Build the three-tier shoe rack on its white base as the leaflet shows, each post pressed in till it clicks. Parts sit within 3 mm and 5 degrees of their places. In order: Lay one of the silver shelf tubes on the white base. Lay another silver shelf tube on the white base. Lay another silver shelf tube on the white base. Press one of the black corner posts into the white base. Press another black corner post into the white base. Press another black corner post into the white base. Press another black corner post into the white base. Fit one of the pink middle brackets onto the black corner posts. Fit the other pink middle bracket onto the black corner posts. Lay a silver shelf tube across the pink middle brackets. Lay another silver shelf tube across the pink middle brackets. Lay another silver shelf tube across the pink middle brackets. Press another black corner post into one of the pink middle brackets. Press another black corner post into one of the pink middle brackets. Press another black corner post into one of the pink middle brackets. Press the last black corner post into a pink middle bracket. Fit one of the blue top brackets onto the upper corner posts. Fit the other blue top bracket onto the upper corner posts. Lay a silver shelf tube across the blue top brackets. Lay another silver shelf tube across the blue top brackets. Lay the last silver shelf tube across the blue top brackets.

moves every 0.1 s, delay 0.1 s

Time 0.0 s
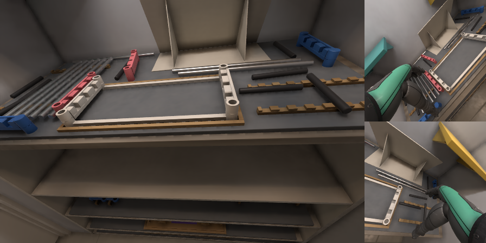C541 R533499325500600501535499594096t515488623i521606624m504606625r487607622l472604602e579488247 L410491319501600500466500406096t515512623i521394624m504394625r487393622l472396602e376501242 E522523

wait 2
Li501500500r500511501l500502501
Li502500500m501500500r500542494l502524507
Li502500500m502500500r502563467l506554496
Lr503549448l507560468
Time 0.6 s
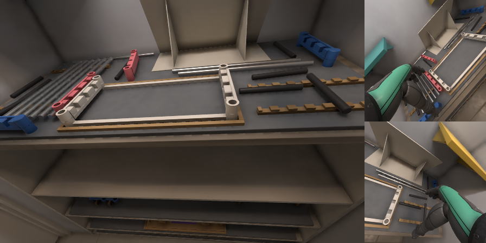C541 R533499325500600501535499594096t515488623i521606624m504606625r487607622l472604602e579488247 L410491319501600500466500406096t515512623i523395624m505394625r487425619l473413608e376501242 E522523

Lr502521458l504536455
Ll501510466
Ll500500487
Lr500500498
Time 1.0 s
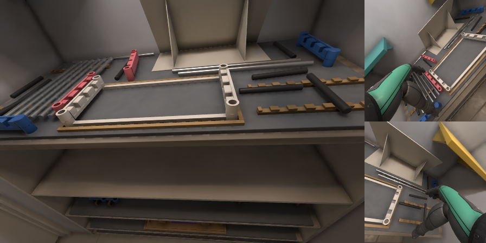C541 R533499325500600501535499594096t515488623i521606624m504606625r487607622l472604602e579488247 L410491319501600500466500406096t515512623i523394624m506394625r490461571l478462566e376501242 E522523

Lr500500498l501500498
Ri501500500r500489501l500498501 Lr500500498
Ri502500500m501500500r500458494l502476507 Lr500500498
Rm502500500r502437467l506446496 Ll500499499
Rm502500500r503451448l507440468 Lr500499499
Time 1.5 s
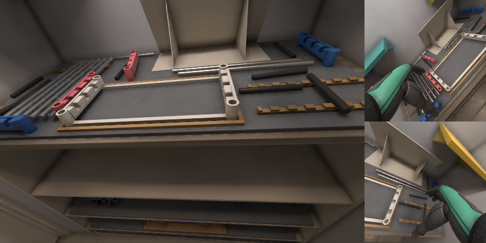C541 R533499325500600501535499594096t515488623i522605624m504606625r487588622l472596606e579488247 L410491319501600500466500406096t515512623i523394624m506394625r490461568l479462561e376501242 E522523

Ri501500500l505464455 Lr500499499l500499499
Rl501490466
Rl500501485
Ri500498501r500501495 Li500502501
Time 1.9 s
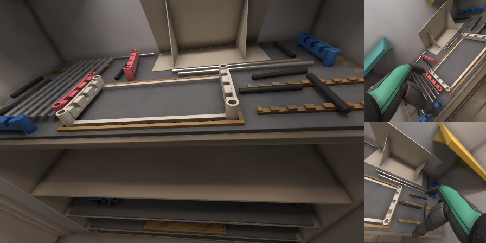C541 R533499325500600501535499594096t515488623i524605624m506606625r490539571l479538566e579488247 L410491319501600500466500406096t515512623i523394624m506394625r490460567l479461560e376501242 E522523

R500491500t500506501i500491501m500494500l500501497 L501509497t500494501i500509501m500506500
R500477500t500511501i500486501m500488500 L502523492501499499500t500489501i500514501m500512500
R499462499t500512501i500488500m500488500 L510536492503501498500t500488501i501512500m500512500e486540499
R499453499t500513500i500490500m500488500 L521543496504503497500t500488500i501510500m500512500e489535492
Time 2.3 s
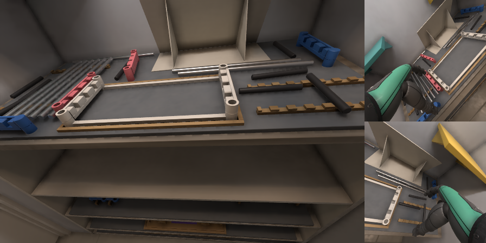C541 R534495325500600500535500594089t515494624i524595626m506600625r490540566l478539560e576486247 L410495317501600500467501406089t515506624i523404626m506400625r490460566l479461560e374506242 E522523

R499452499t500512500i500489500m500488500 L533541505503503496500t500488500i500511500m500512500e494521493
R501460499t500513500i500489500m500488500 L541535515501501495500t500487500i500511500m500512500
R501473500t500512500i500489500m500488500 L545527525499500494500t500488500i500511500m500512500
Rt500511500i500488500m500488500 L546523530498499494500t500489500i500512500m500512500
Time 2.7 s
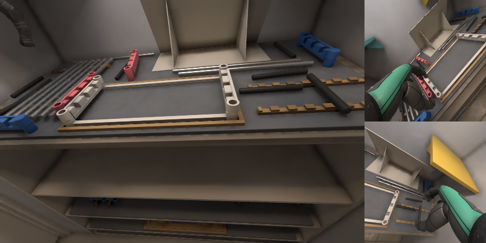C541 R533477325500600500535500594058t515510624i524581626m506584625r490540566l478539559e565480246 L423511319506600505464507407058t515490624i524419626m506416625r490460566l479461560e371516241 E522523

Rt500510500i500494500m500488500 L545519531497498494500t500490500i500512500m500512500
R500500500t500509500i500494500m500495500 L544516531497497494500t500491500i500506500m500505500e521540572
Rt500503500m500496500 L545514531497497494500t500496500i500503500m500505500e532545574
Rt500503500 L547513531498497495500t500497500i500501500m501504500
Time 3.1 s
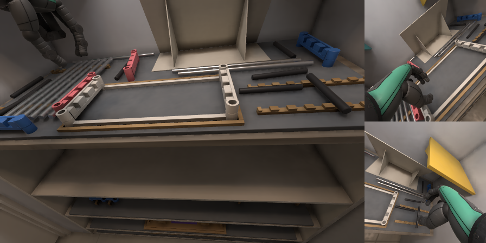C541 R534474325500600500535500594034t515522624i524571626m506571625r490540566l478539559e562478246 L438519330513599501466506406033t515479624i524432626m506429625r490460566l479461560e376525263 E522523

Rt501508498i500494498m500494498r500500499l501500499 L550513529499497497500t500496499i500504499m500503499
Rt500501500i500499500m500499500r499500500l501500500 L551513528499497498500t501482495i499510497m500508497r500500497l500500498
Rt500499500i500501500r500500501 L552513525500496499500t500498500i500501500m500501500r500500499l501500500
Rr500500501 L552513524500496500500t501491498i499503499m500505499r500500498l500500499
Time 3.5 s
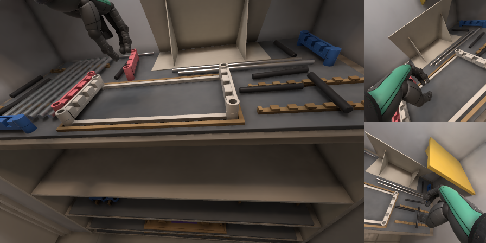C541 R533474324500600501535499594022t516529624i524565625m506566624r490540566l479539559e561478245 L460525344520598498471504404018t515469623i524437624m506435624r490460566l479461559e392536286 E522523

L552512523501496501500t499508502i500494501m500496501r500500501l500500501
L553512522501496502500m500497501
L554511520502495503500i501496501
L555511519502495504500
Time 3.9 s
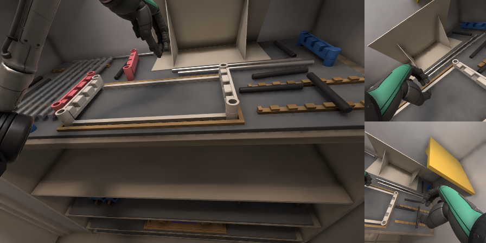C541 R533474324500600501535499594027t515526624i524567625m506568625r490540567l479539559e561478246 L481530354519598499476504403021t515470624i523435625m506435625r490460566l478461559e409538299 E522523

L556511518502495505500
L556512518502495505500e550489512
L556511517503495505500
L555511517503495505500
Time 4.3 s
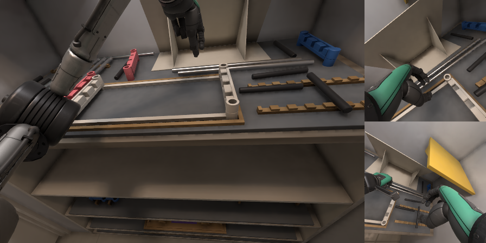C541 R533474324500600501535499594027t515526624i524568625m506568625r490540567l479539559e561478246 L501534361513599501482503402024t514473624i524434625m506434625r490460566l478461560e430535306 E522523

L555512517503495505500
L555513517502494505500
L547515515502495504500
L534519511502496503500
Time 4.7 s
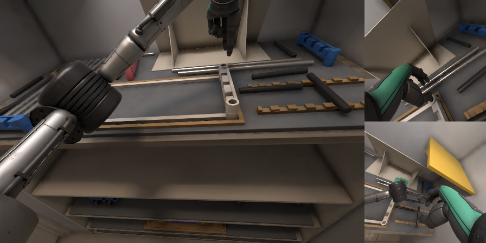C541 R533474325500600500535499594027t515526624i524568625m506568625r490540567l479539559e561478246 L526540369504600504490505401024t514473624i524434625m506434625r490460566l478461560e453530307 E522523

L518518508502497502500
L506510504
hold
hold
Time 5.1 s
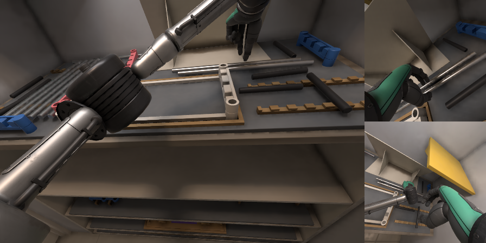C541 R533474325500600500535500594027t515526624i524568625m506568625r490540567l479539559e561478246 L536546373500600506494506400024t514473624i524434625m506434625r490460566l478461560e464529304 E522523

hold
L500509500505500499500t501499500
L500516500509500499500
L499518500509500499500
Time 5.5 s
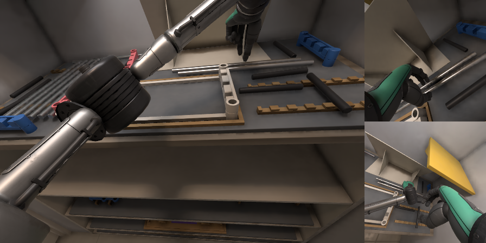C541 R533474325500600501535499594027t515526624i524568625m506568625r490540567l479539559e561478246 L535547373501600509494509401024t515473624i524434625m506434625r490460566l478461560e463530305 E522523

L499512500507500499500e488509502
L500511500
L500511501
L501511501
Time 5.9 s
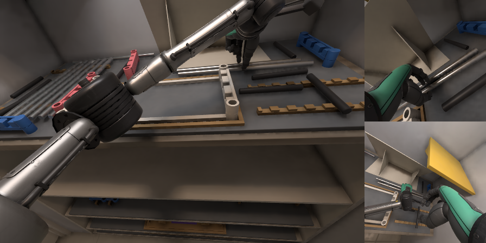C541 R533474325500600500535500594027t515526624i524568625m506568625r490540567l479539559e562478246 L535553373502598519494519402023t515472624i524434625m506434625r490460566l478461560e458535305 E522523

R500500500 L500508501499501500500
L500505499495501500500
L500502497490500501500
L500502496487500501500
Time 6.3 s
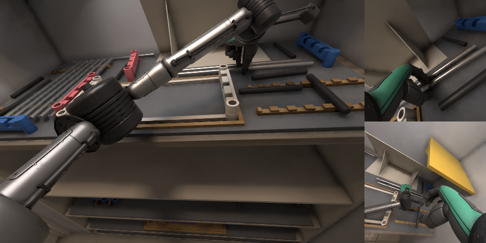C541 R534475325500600500535500594027t515526624i524568625m506568625r490540567l479539559e562479246 L536557374502599516493516402023t516471624i524434625m506434625r490460566l478461560e458537305 E522523

L500502495488500501500t499502501
L499502497492500501500
hold
hold
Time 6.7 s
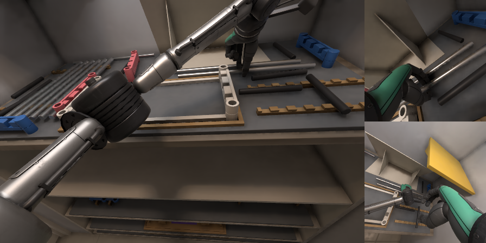C541 R533475325500600501535499594027t515526624i524568625m506568625r490540567l479539559e562479246 L536558372501600502493502400024t515472624i524434625m506434625r490460566l478461560e463534305 E522523

Lt500499500
hold
L500501500m500499501
Lt500493499i500505500m500504500
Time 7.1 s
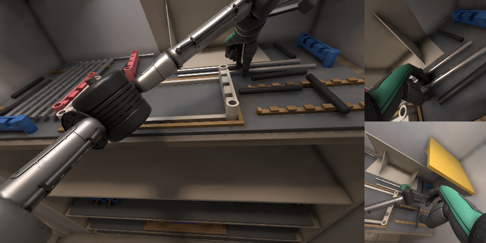C541 R534475325500600501535499594027t515526624i524568625m506568625r490540567l479539559e562479246 L536558372501600500493500400024t515473625i524434625m506435625r490460566l478461560e463534305 E522523

L500500501
Lt500494500i500505500m500505500
Lt500496500i500505500m500505500
Lt500501500i500505500m500505500
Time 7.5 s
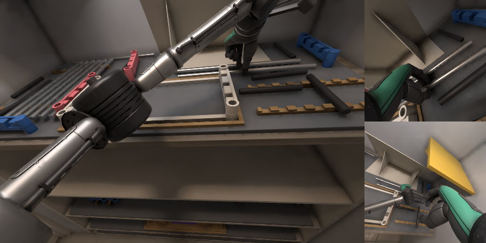C541 R533475325500600501535499594027t515526624i524568625m506568625r490540567l479539559e562479246 L536558372501600500493500400015t515468624i524438625m506438625r490460566l478461560e463534305 E522523

Lt501496499i499501499m500501499
Lt501490497i499502499m500502498r500500498l501500498
L500497500t502483495i499504498m500504497r500500497
L500485500i499506498m500506497r500500497l501500497
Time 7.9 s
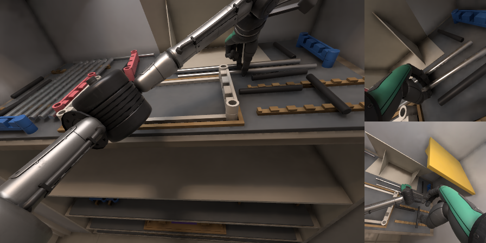C541 R533475325500600501535499594027t515526624i524568625m506568625r490540567l479539559e562479246 L536558372501600500493500400013t515468625i524440625m506440625r490460566l478461560e463534305 E522523

L497471499i499507497m499507497r500500497
L483466497r500500497l501500498
L466469495500500499500t501487496i499507498r500500497l500500498
L452477494499500499500r500500497l500500498e456501510
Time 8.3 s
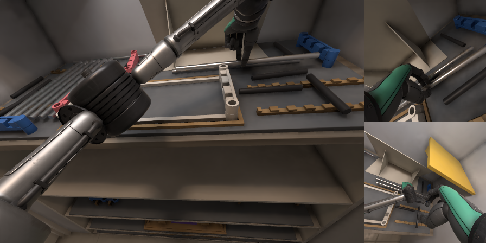C541 R533475325500600501535500594027t515526624i524568625m506568625r490540567l479539559e562479246 L533549371501600500493500400011t515466624i524440625m506440625r490460562l479461556e462530305 E522523

L447484493499500499500e451504508
L445489492r500499497l500499498
L446490490
L445491489499500500500
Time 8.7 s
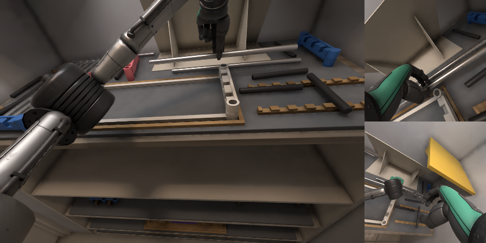C541 R533474325500600500535500594027t515526624i524568625m506568625r490540567l479539559e562478246 L513541368502600500493500400011t515466624i524440625m506440625r490460558l479460554e443532307 E522523

L445492489r500499499l500499498
L445494489
L446496487499500501500e454504488
L446497486r499498499l500499500e454502485
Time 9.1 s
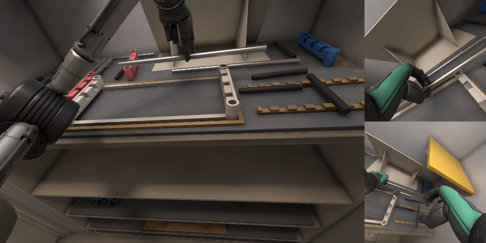C541 R533474325500600501535500594027t515526624i524568625m506568625r490540567l479539559e562478246 L494538364503600500493500400011t515466624i524440625m506440625r490459557l478459552e425535305 E522523

L448499487
L460508490499500501500
L475514493
L489511497
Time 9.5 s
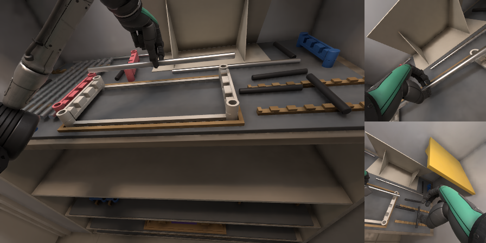C541 R533474325500600501535499594027t515526624i524568625m506568625r490540567l479539559e562479246 L472539358502600500493500400011t515466624i524440625m506440625r490457556l478458551e408537298 E522523

L497504499500500501500
hold
hold
hold
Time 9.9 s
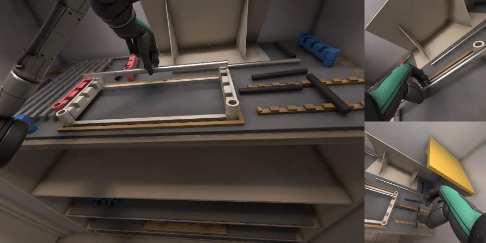C541 R533474325500600500535500594027t515526624i524568625m506568625r490540567l479539559e562479246 L469542357501600500493500400011t515466624i524440625m506440625r490457556l478458551e405538296 E522523

L498504499
L497509499500501500500
L498510499500501501500
L499508499500500502500
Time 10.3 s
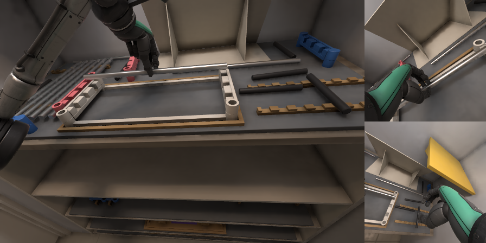C541 R533474325500600501535500594027t515526624i524568625m506568625r490540567l479539559e562479246 L468543357501600500493500400011t515466624i524440625m506440625r490457556l478458551e403539295 E522523

L501507500500500502500
L502507500500500502500
L503506500
L503505499
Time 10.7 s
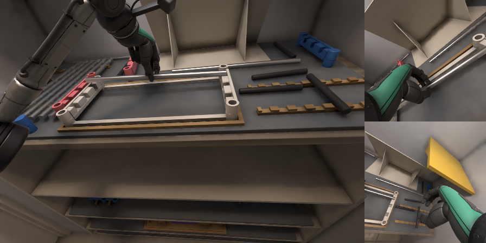C541 R533474325500600501535500594027t515526624i524568625m506568625r490540567l479539559e562479246 L468546357498600500493499400011t515466624i524440625m506440625r490457556l478458551e403540295 E522523

L502505499500500498500
L500505499500500497500
L499505499500500497500
L499504500
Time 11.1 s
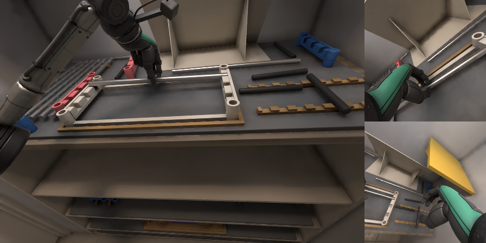C541 R533474325500600501535500594027t515526624i524568625m506568625r490540567l479539559e562479246 L469549357500600500493500400011t515466624i524440625m506440625r490457556l478458551e403541294 E522523

L499502500500500499500
hold
Lt500486496
hold
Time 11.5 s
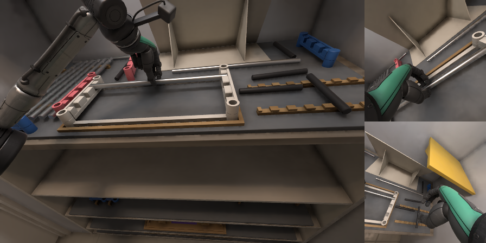C541 R533475325500600501535500594027t515526624i524568625m506568625r490540567l479539559e562479246 L469550357502600500493500400011t515466624i524440625m506440625r490457556l478458551e401542293 E522523

hold
L500501500t500493498i499504499m500503499
L500503500t501500500i500501500m500501500
Lt500501500i500499500m500499500
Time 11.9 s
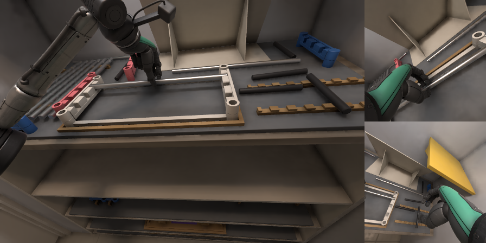C541 R533474325500600501535500594027t515526624i524568625m506568625r490540567l479539559e562479246 L469551357502600500493500400011t514466625i524440625m506440625r490457556l478458551e401542293 E522523

L500498499t500501500i500498500m500498500
L500483499t500502500i500497500m500497500
L502467500t500502500i500497500m500497500
L510459504t500506500i500495500m500495500r500501504l501502502
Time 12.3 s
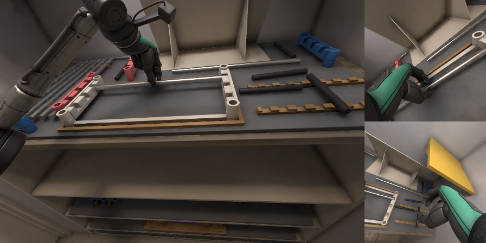C541 R533475325500600500535500594027t515526624i524568625m506568625r490540567l479539559e562479246 L469549357502600500493500400016t515468625i524437626m506437625r490457556l478458551e402541294 E522523

L521462508l500501503e530482518
L536478513r500502506l501502505
L546495518r500500504l500501504
L552506520r500499503
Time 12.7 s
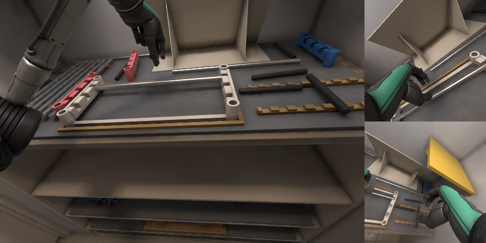C541 R533475325500600501535499594027t515526624i524568625m506568625r490540567l479539559e562479246 L477535361502600499493500400026t514474625i524433626m506433625r490459560l478460554e413535301 E522523

L553508520r500500502l500500502
L553508520r500500502
L553508520l501500502
L553507520r500501501
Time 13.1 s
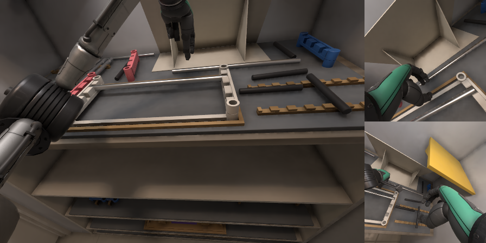C541 R533475325500600500535499594027t515526624i524568625m506568625r490540567l479539559e562479246 L497538369501600499493499400027t515474625i524433626m506433625r490459564l478460558e433533307 E522523

L553508520r500501501
L552508521l500501501
L549510520
L538515515
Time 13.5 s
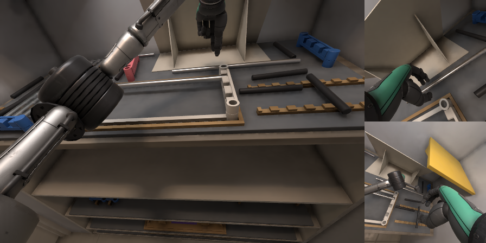C541 R533475325500600501535499594027t515526624i524568625m506568625r490540567l479539559e562479246 L519542378501600498493498400027t515474625i524433626m506433625r490459565l479461559e454528306 E522523

L524519509
L511514505
hold
L500500501
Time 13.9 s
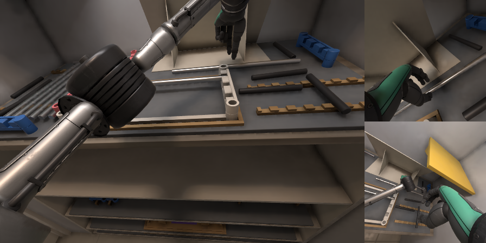C541 R533475325500600501535500594027t515526624i524568625m506568625r490540567l479539559e562479246 L530548382501600499493499400027t515474625i524433626m506433625r490459566l478461560e467525303 E522523

hold
hold
L500507500
L500513500500499501500
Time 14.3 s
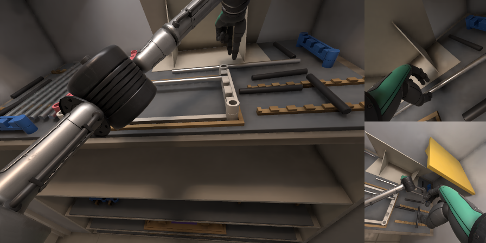C541 R533475325500600501535499594027t515526624i524568625m506568625r490540567l479539559e562479246 L530548382501600499493499400027t515474625i524433626m506433625r490459566l478461560e467525303 E522523

L500518500
L501518500
L500517500
L500514500e494506502
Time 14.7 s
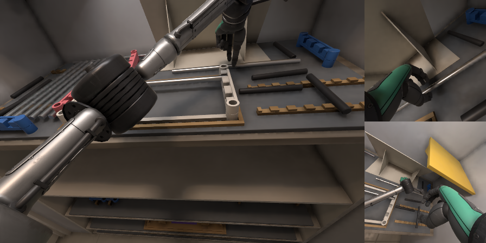C541 R533475325500600500535500594027t515526624i524568625m506568625r490540567l479539559e562479246 L530554383501600499494499400027t515474625i524433626m506433625r490459566l478461560e467529303 E522523

L500508500
hold
hold
hold
